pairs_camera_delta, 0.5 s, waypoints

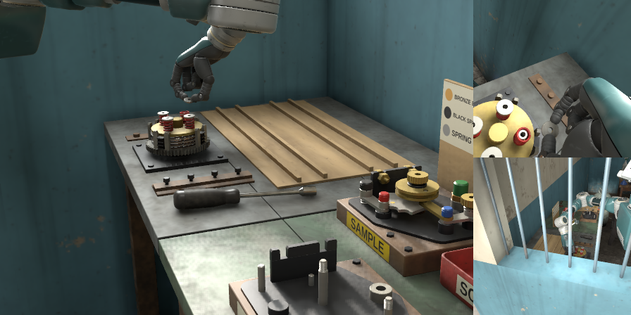R -92 -108 1319, -10 98 19, -72 -20 67, 6, tips 18 31 107, 19 61 109, 7 45 63, -10 43 56, -22 42 51. Base. Camera 411, -3 -94 -33

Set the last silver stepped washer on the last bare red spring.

position x=+1 y=+7 z=-20 rotation rx=-0.8 ry=-1.8 rz=+0.7 grip=-6 thumb thumb_x=+0 thumb_y=+4 thumb_z=-3 index index_x=+1 index_y=-5 index_z=-1 middle middle_x=+0 middle_y=-1 middle_z=+1 ring ring_x=+0 ring_y=+0 ring_z=+0 little little_x=+0 little_y=+0 little_z=+0 | base forward=+0 left=+0 turn_left=+0.0
